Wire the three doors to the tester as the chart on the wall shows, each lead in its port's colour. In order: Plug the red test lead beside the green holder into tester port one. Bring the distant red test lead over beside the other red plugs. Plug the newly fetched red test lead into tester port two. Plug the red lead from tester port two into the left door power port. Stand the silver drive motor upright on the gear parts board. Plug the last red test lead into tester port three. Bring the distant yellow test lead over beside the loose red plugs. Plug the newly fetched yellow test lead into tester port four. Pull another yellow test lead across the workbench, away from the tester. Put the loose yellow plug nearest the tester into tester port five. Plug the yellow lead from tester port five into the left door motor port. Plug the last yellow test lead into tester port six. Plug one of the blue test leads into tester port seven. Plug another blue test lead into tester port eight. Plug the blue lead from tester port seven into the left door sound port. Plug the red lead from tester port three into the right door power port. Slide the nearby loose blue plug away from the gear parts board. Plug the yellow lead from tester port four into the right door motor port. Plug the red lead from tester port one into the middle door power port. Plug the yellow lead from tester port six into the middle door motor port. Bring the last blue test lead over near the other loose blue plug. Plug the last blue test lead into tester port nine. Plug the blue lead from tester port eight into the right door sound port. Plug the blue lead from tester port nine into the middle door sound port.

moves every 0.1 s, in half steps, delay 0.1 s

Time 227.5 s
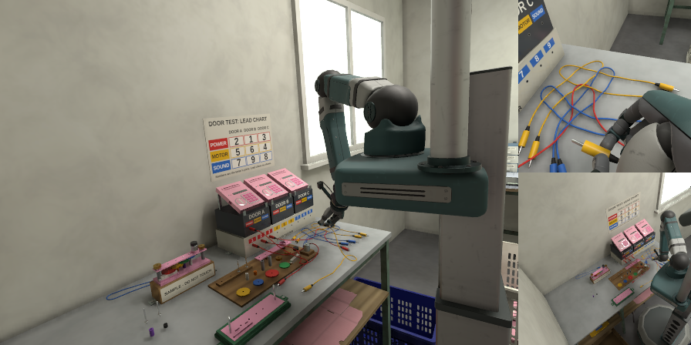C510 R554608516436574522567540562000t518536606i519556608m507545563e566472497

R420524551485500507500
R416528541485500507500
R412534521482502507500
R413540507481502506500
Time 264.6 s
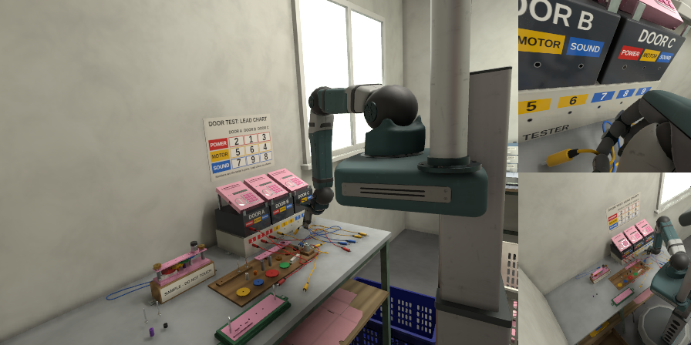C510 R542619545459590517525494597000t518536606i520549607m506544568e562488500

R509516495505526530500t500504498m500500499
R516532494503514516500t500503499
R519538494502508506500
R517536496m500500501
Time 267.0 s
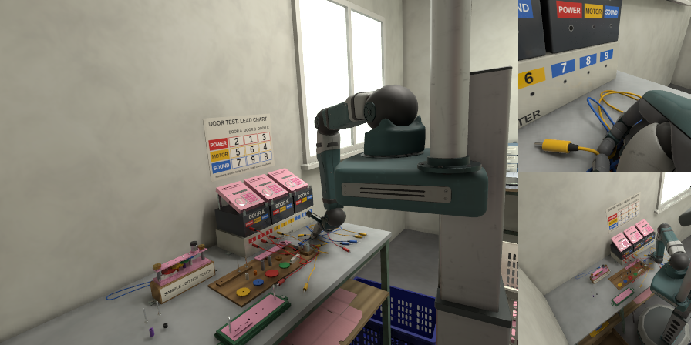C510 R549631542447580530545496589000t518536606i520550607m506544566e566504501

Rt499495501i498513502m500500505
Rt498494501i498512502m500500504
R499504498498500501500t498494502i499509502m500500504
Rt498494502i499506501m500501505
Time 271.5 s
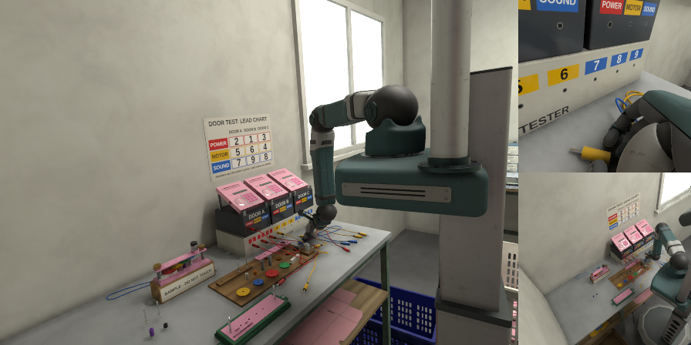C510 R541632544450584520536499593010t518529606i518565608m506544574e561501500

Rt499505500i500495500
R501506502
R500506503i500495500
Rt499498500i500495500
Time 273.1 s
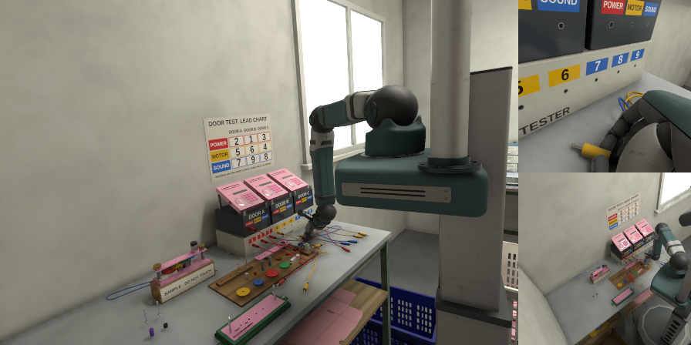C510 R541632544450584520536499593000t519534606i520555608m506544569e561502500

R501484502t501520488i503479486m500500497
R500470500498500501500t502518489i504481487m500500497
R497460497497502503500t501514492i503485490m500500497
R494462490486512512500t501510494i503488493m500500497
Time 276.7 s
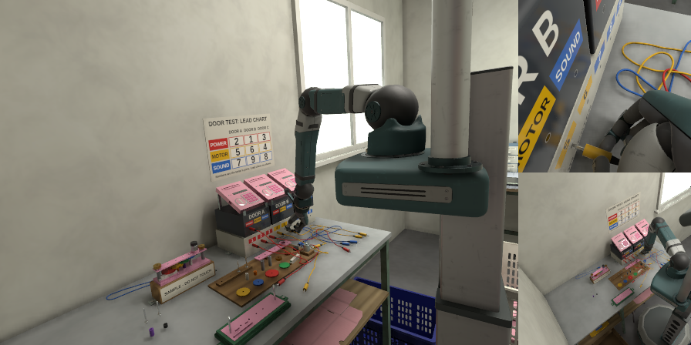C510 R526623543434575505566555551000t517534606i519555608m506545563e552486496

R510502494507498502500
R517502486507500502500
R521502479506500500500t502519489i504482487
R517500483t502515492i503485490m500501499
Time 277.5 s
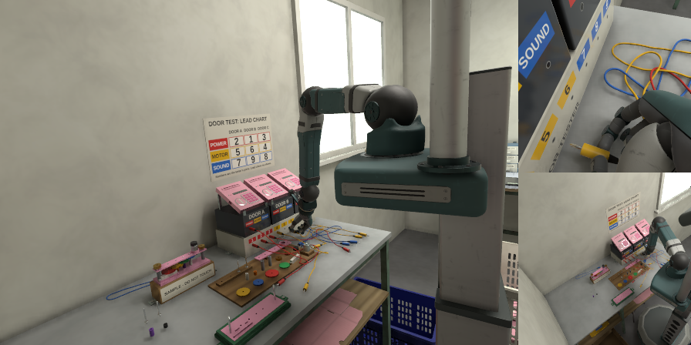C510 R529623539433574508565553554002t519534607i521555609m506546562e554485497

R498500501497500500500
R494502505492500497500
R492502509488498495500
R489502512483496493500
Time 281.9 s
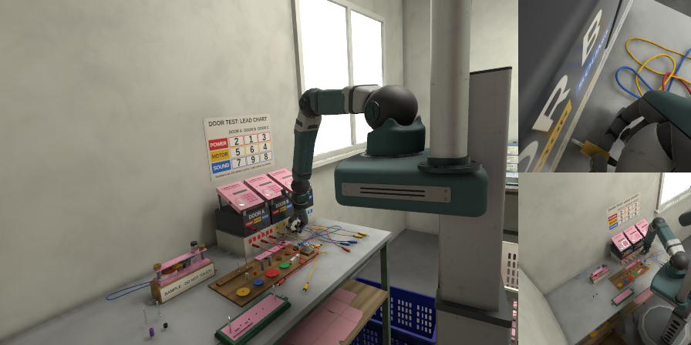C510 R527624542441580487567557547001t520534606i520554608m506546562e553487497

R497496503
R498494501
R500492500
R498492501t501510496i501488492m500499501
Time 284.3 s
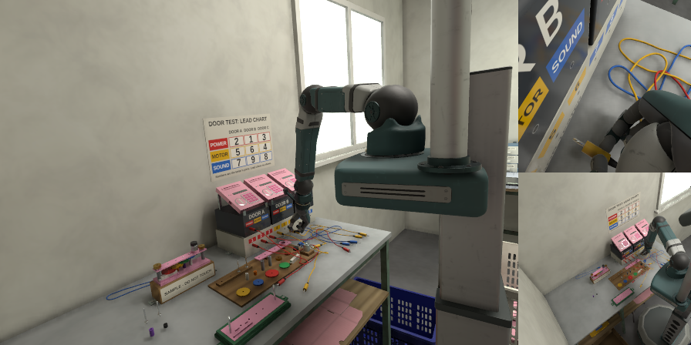C510 R529623539440579491566556550001t519534607i520554608m506546562e554484496

hold
hold
hold
R506502500508494501500
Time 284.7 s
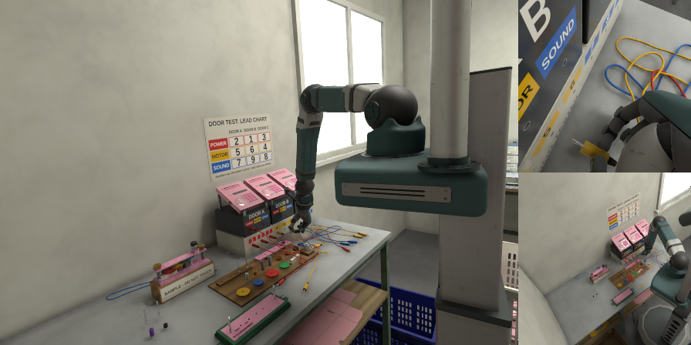C510 R530623538440579491566556550002t520534607i521554609m506546562e554483496

R513504502518484500500t501508496m500499501
R524506503536472498500i500490493
R532506506551462495500
R538506507563456490500t501509496i501489492
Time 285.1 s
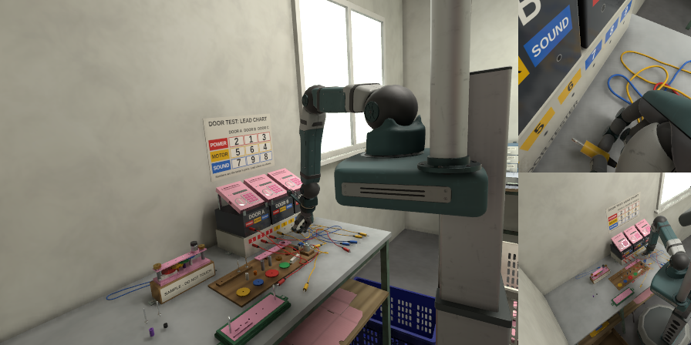C510 R534624540442581498555541573001t520534607i519554608m506545563e557485498

R538508507565458483500t501510495
R527510506555466484500t501512494i503487491
R511514506541476486500t501513493i503486490
R494516508522486492500t500514493i503485489
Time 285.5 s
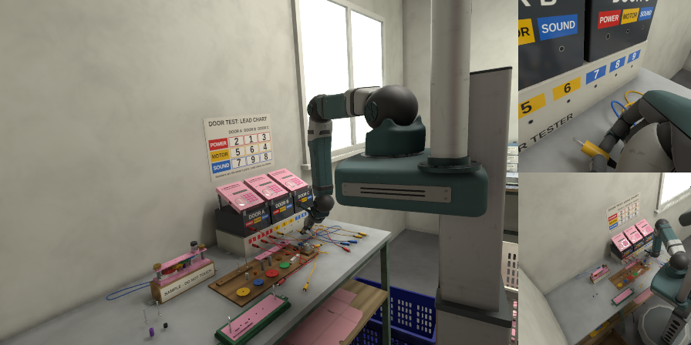C510 R540626542450585517536503593001t520534607i519554608m506545563e560495500

R485514507509494498500t500512494i503487491
R488508505t500511495i502488492
Rt500506497i502492494m500501499
Rt500506498
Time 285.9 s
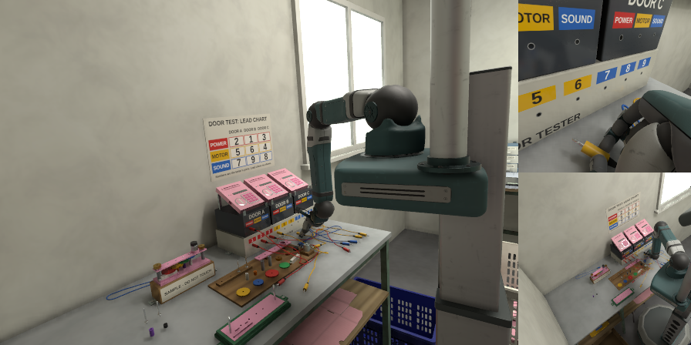C510 R538628543450585518533499594001t520534607i520554608m506545562e559498500

hold
R499500498500500500500m500500501
R499502498t500505498i498493496
R500508500t500504498i498494497
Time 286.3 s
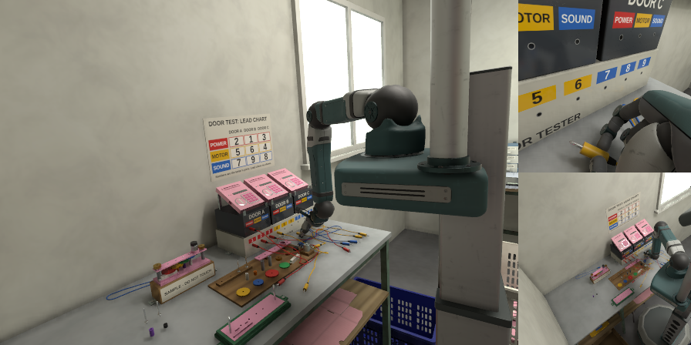C510 R538628543450585518533499594002t519533607i521554608m506546562e559498500

R500512503t500503498i499495497m500499501
R500512500i501496498m500499502
R500512500t500502498i501497498m500499503
R500512500m500499503
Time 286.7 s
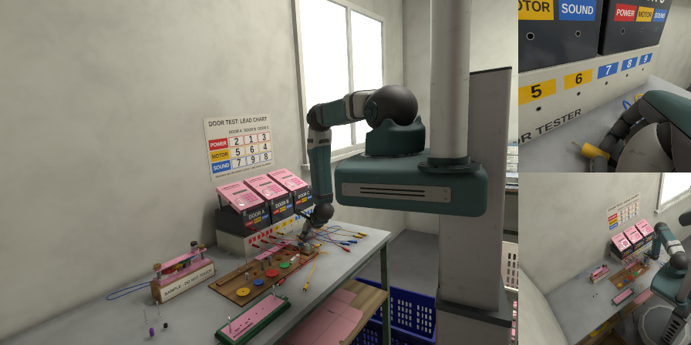C510 R538631543450585518533499594001t519533607i519555608m506544564e559501500

R500508500t499502499m500500503
R500504500m500500502
hold
hold
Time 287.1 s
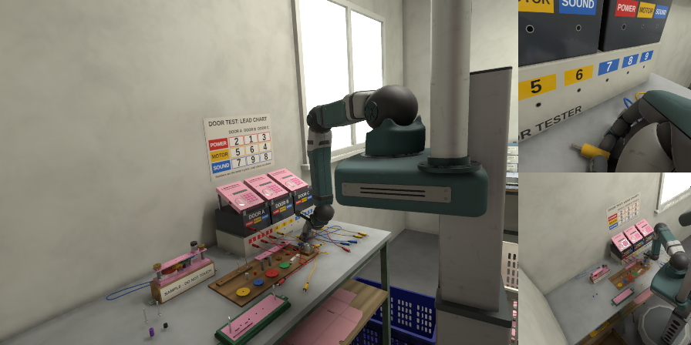C510 R538632543450585518533499594001t519533607i519555608m506544567e559501500

Rt499504498i501494498
Rt499506497i501493497m500500498
Rm500500497
Rt499507497i501493496
Rm500501498
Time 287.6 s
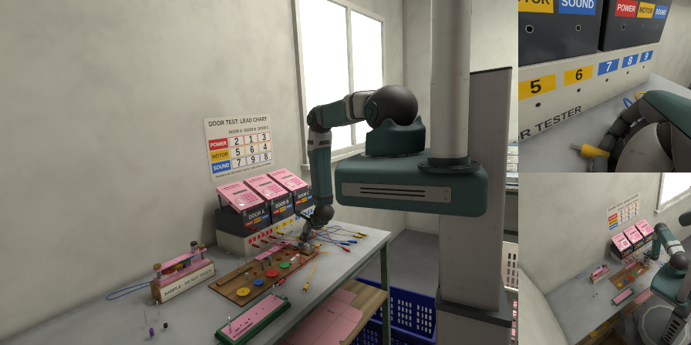C510 R538632543450585518533499594001t519533607i519554608m506544565e559501500

Rm500501498
Rt499509496i501491495m500500499
Rt500515491i502485490m500500501
R500502500t501522486i504480485m500500501
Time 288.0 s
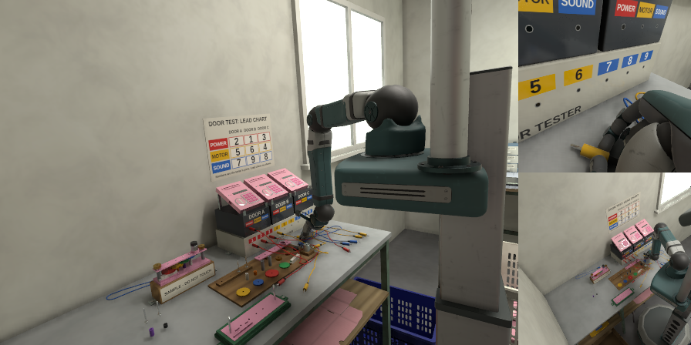C510 R538632543450585518533499594001t519533607i520554608m506545564e559501500

R500490500
R499476498m500500499
R497462497495504504500t502520488i505481486
R498458494492508507500t501516491i504484489m500501498
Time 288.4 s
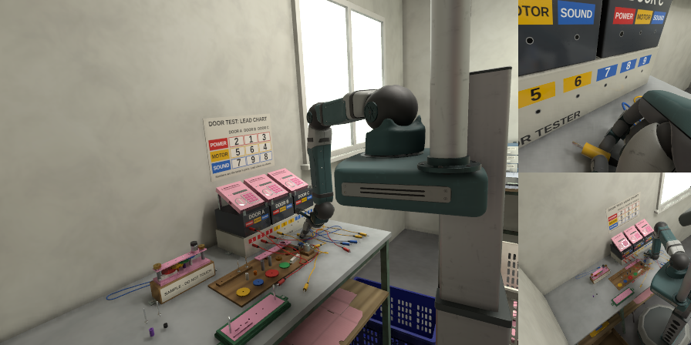C510 R538626543449584518535501594000t519534607i519554609m506545563e559497500

R496468493487510509500t500512493i502488492m500501498
R496482490482514513500t500510494i502489493
R495488486475522517500
R493490480469530519500m500499500
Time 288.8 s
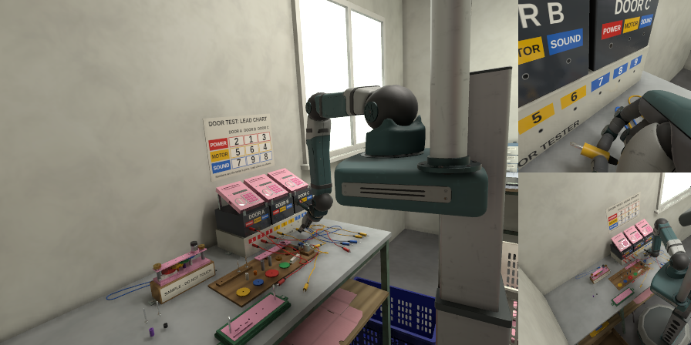C510 R537622540442581513546519587002t518534607i522555609m506546562e559489499

R493492482470528518500t501512493i500488492m500499501
R494494484475524514500t501511494
R496492483475528514500i500489493
R493492482472532514500
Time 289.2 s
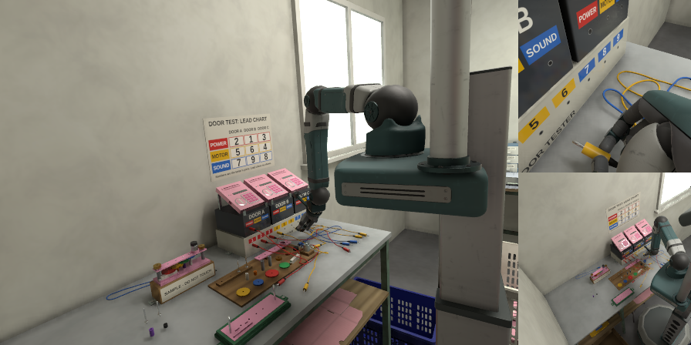C510 R535620537436576510557538573001t518534607i519554609m506545562e557484497

R486498491475526511500
R481506503482518507500
R479512516490508504500
R479516521
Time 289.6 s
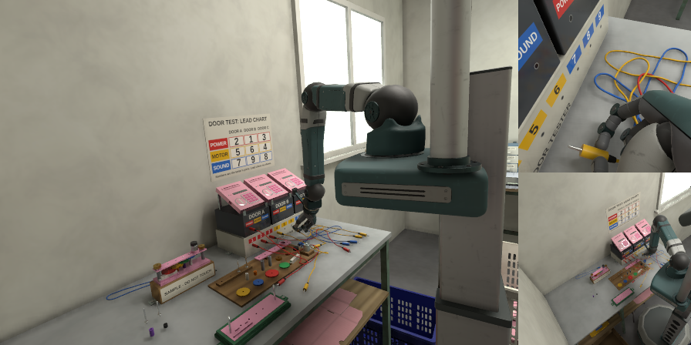C510 R532621537433574510564550558001t517534607i524554609m506545563e555483497

R486512515500498500500
hold
Rt503511493i498488492
hold
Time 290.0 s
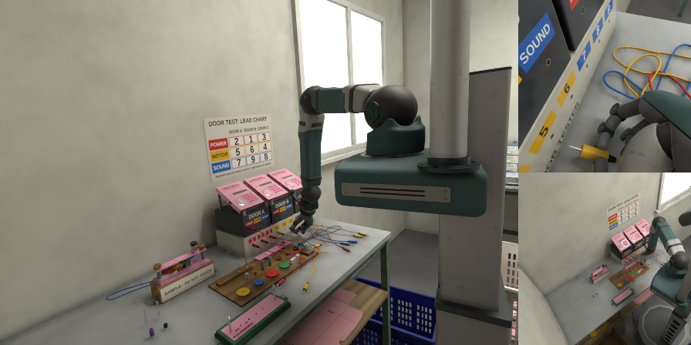C510 R530623538433574509563550559001t518534607i520554609m506545563e554485497

hold
R498500501i502490494
hold
R500500500
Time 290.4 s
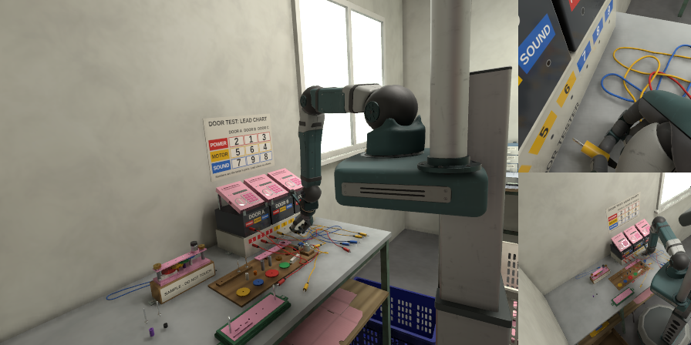C510 R530623539433574509563550559001t519534607i519554609m506545563e554485497

hold
hold
R503500500503496497500t501510495
R510502502510488496500t501509496i502491495
R520504504522478492500t501508496
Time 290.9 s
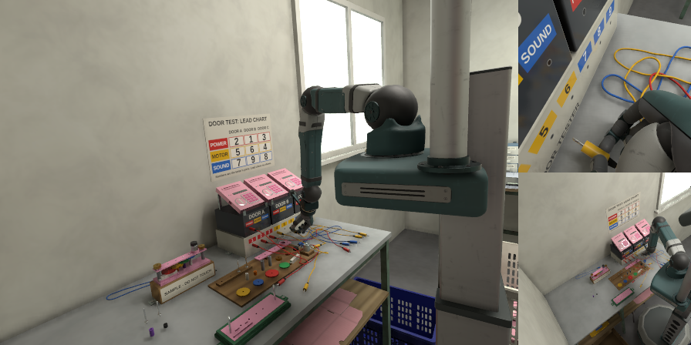C510 R531623539434575509562547563001t519534607i519554609m506545563e555485497

R528506508534466484500
R536508508543458476500i500490494
R539508508549456471500t501510495i500489493
R529512509542462472500t501512494i500488492
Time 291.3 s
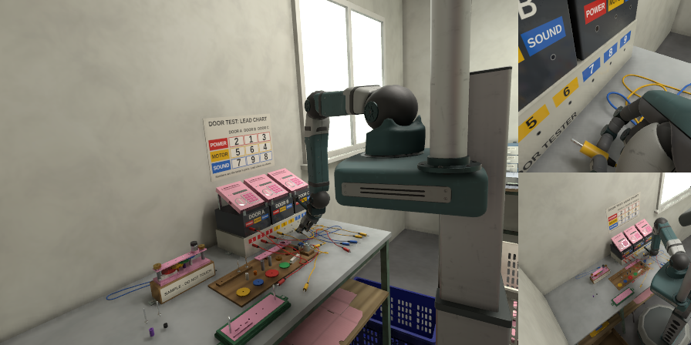C510 R538625541443581513545517587001t520534607i520554609m506545563e559491499

R514514509531474478500t501513493i501487491
R497514508518484487500t502514492i503487491
R485514507509492495500t501513493i502488492
R486510505503496500500t501508496i501492495
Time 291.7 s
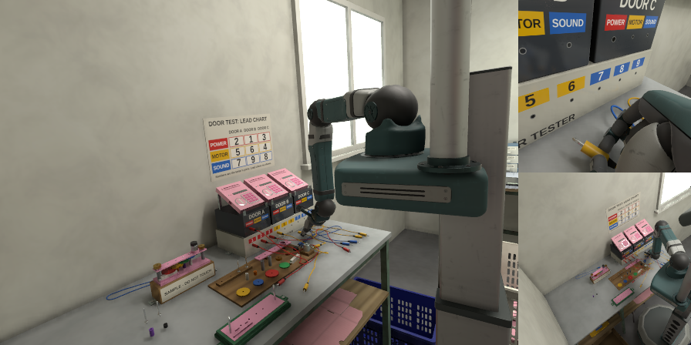C510 R539627543450585519533499594001t520534607i519554609m506545563e560497500

Rt501507496
R498500501
Ri501493496
hold
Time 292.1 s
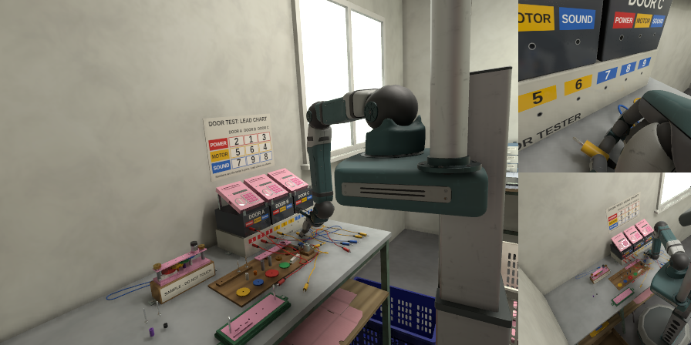C510 R538628543450584519533499594001t520534607i519554609m506545563e559498500

R500504500t500506497i501494496
R500508500t499504498i501495497
R500510500m500500501
R500510500t499503499i501496498m500500502
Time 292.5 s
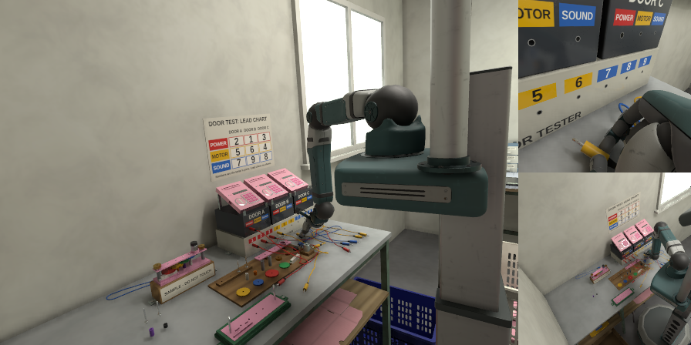C510 R538630543450584519533499594001t519534607i519554609m506545563e559499500

R500510500m500499503
R500510500m500499503
Rm500500503
Rm500500502
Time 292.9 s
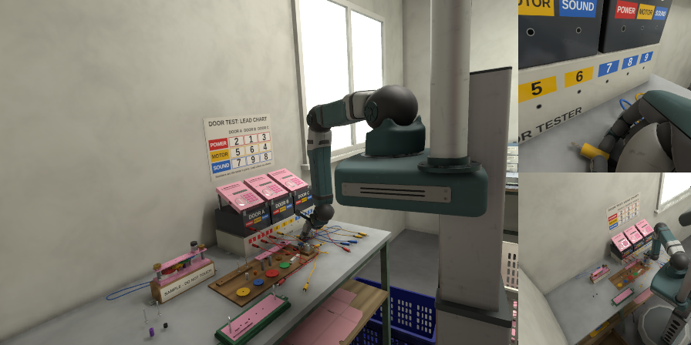C510 R538631543450584519533499594001t519534607i519555609m506544566e559501500

R500502500
hold
hold
Rt500502499i501497498
Rt500501500i500499500
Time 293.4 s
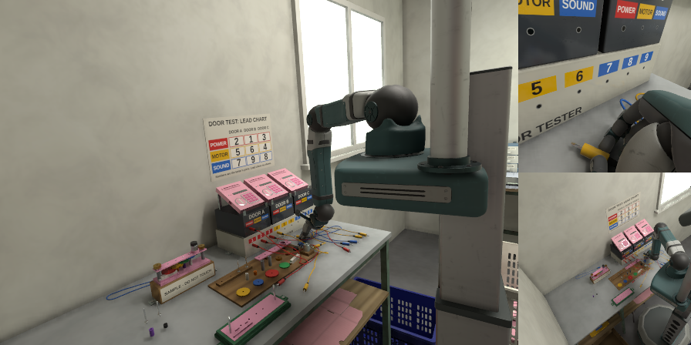C510 R538631543450584519533499594001t519534607i519555609m506544567e559501500

Rt500498500i500502500
Rt500496501i499504500
Rt499493499i499509499m500500501
Rt498492501i498510499m500500504
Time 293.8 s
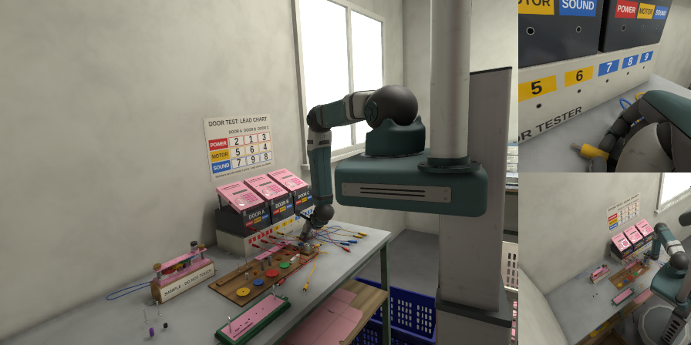C510 R538631543450584518533499594007t519529607i518559609m506544567e559501500

R500500500t498497499i499506499m500500505
Rt499502499m500500505
Rt499505499
Ri500499500
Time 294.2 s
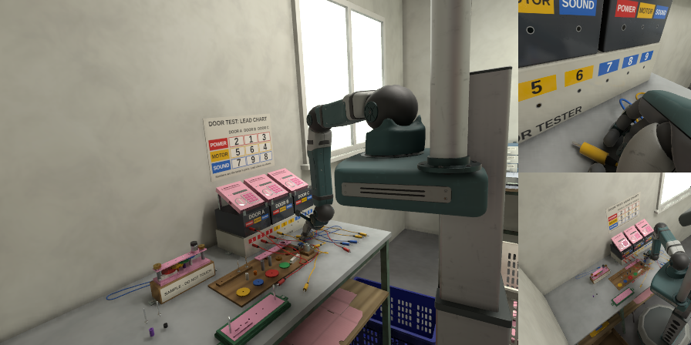C510 R538631543450584519533499594012t518527606i517565608m506544573e559501500

Rt500502500m500500501
hold
hold
Rt500499500
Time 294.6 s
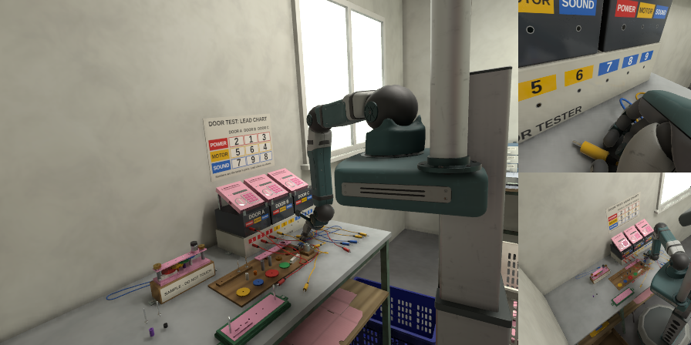C510 R538631543450584519533499594009t517530606i517565608m506544574e559501500

hold
hold
hold
R497500500
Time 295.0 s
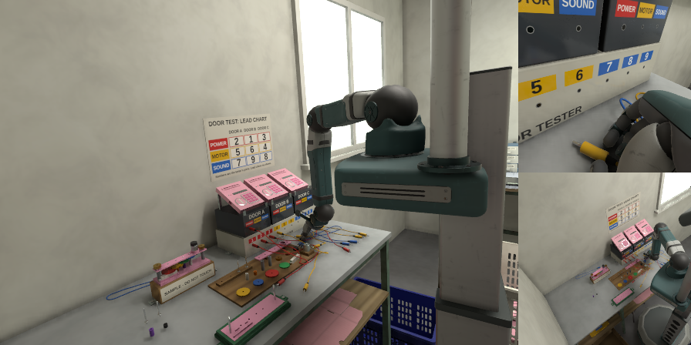C510 R538631543450584519533499594010t517529606i517565608m506544574e559501500

R496502501500502503500
R496502501501502504500
R496502501501502504500
hold
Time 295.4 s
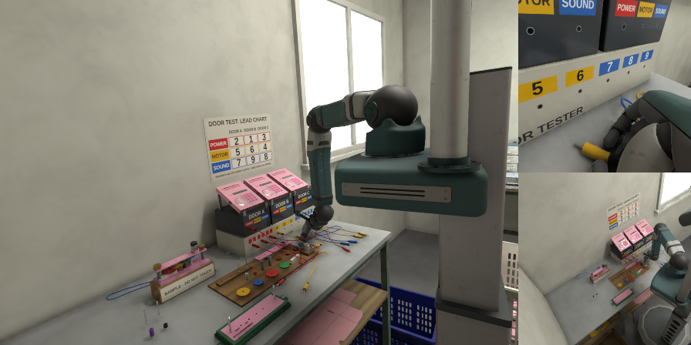C510 R537632543448583520534499594010t517529606i517565608m506544574e559502499

R497502500
hold
hold
Rt500501501i500499500
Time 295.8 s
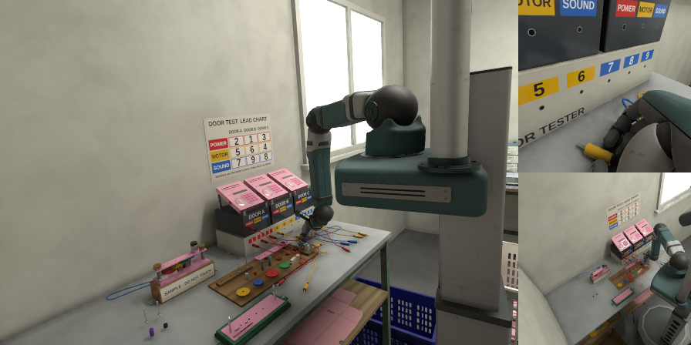C510 R536632543448583520534499594010t517529606i518565608m506544574e559502499

Rt500505500i501495500
hold
Ri501495500
R500502500i501495500
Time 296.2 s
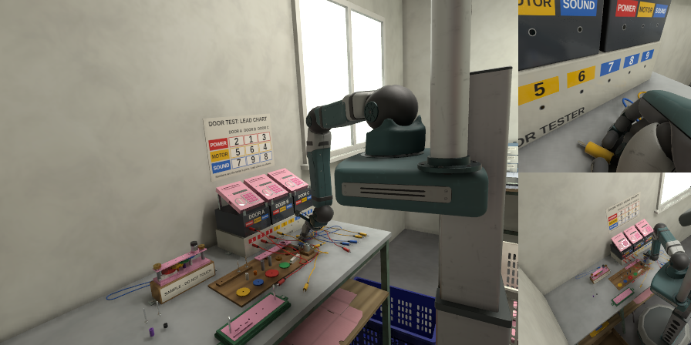C510 R536632543448583520534499594003t518533606i518560608m506544574e558502499

Rt499497500i500495500
Rt500499500i500499499
Rt500502499i500498498m500500498
Rt501505498i501497497m500500497
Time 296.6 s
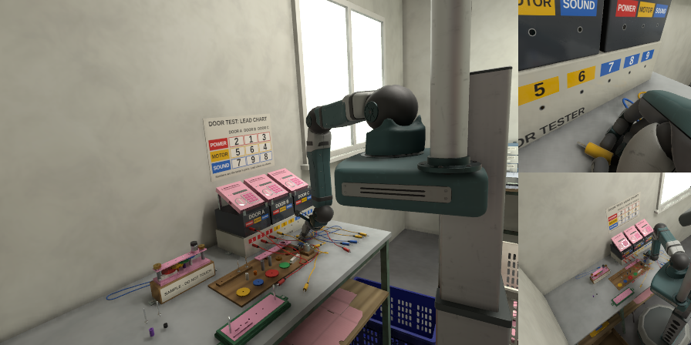C510 R536632543448583520534499594003t518532606i519557608m506544574e558502499

Rm500500497
Rt500504498i500496498m500500497
Rt500503499i500496499m500500497
Rt500502500i500497500m500500497
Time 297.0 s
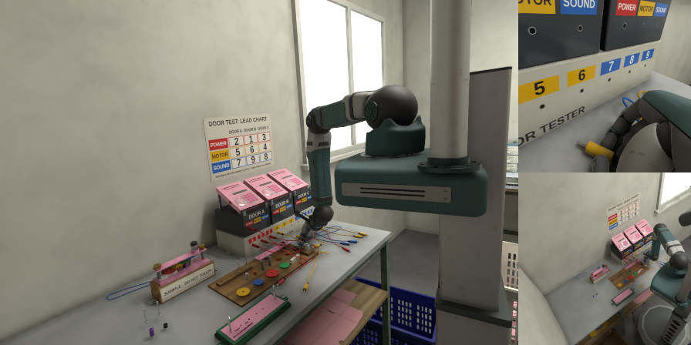C510 R536632543448583520534499594001t518534605i519557607m506544570e558502499

Rt500501500i500498500m500500497
Rm500500497
Rt500502499i500497499
Rt500503498i501497498m500501498
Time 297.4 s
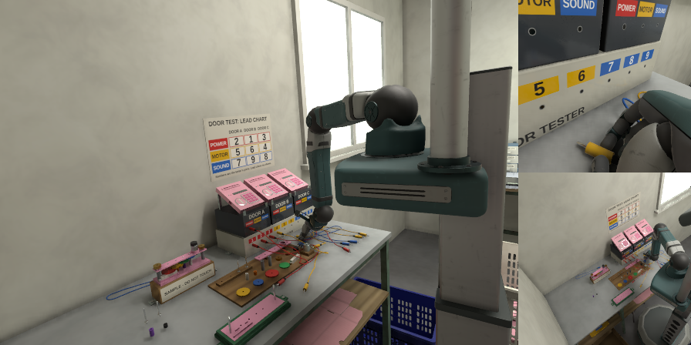C510 R536632543448583520534499594001t518534606i518557608m507544566e559502499

Ri501496498m500501498
Rt500504498m500501498
Rt500501499i500498499
Rt500502499i500497498m500500501
